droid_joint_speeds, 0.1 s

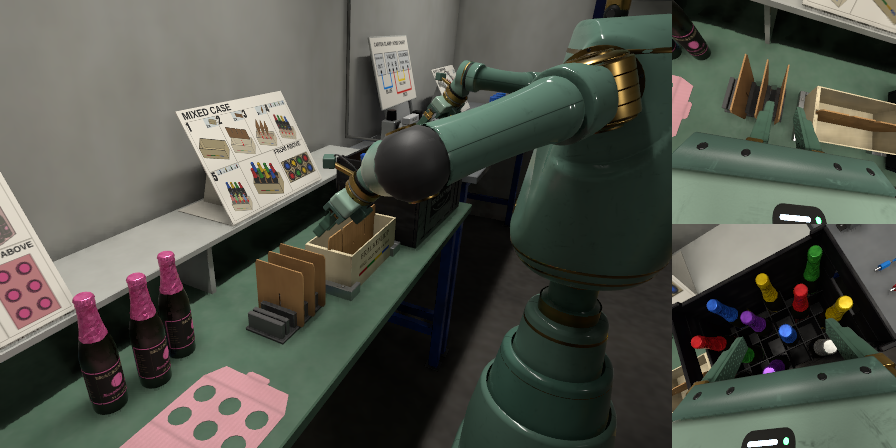R joints 47 69 -45 124 74 -99 -86, 486 -365 310, 58 -17 -79, -27 -96 0, 110. L joints 74 59 -97 122 48 -75 -78, 491 255 212, 65 0 -76, 0 -100 0, 28. Torso joints 401. Base. Camera 42 994 610, 45 -79 -41, -87 -50 1

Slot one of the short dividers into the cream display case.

[0.00, -0.01, 0.00, -0.02, 0.00, 0.00, -0.01, 0.00, -0.18, -0.16, -0.03, -0.32, -0.25, 0.23, -0.03, 0.74, 0.000, 0.000, 0.000, 0.00]
